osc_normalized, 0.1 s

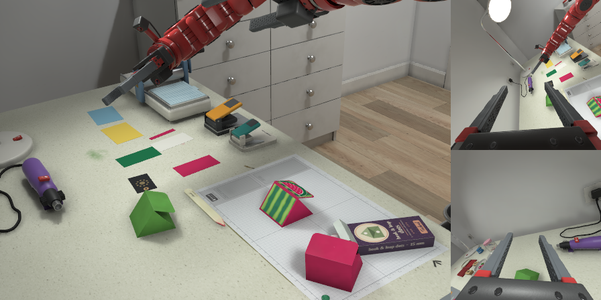R 845 -337 231, 89 43 -18, 27 -79 -55, 56. L 766 -25 436, 23 -90 -37, -84 0 -54, 80. Camera 1177 622 637, -45 -75 -48, -85 53 -4

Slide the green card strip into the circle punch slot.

[-0.010, -0.054, -0.001, -0.007, -0.010, 0.006, -0.41, 0.000, 0.000, 0.000, 0.000, 0.000, 0.000, -1.00]
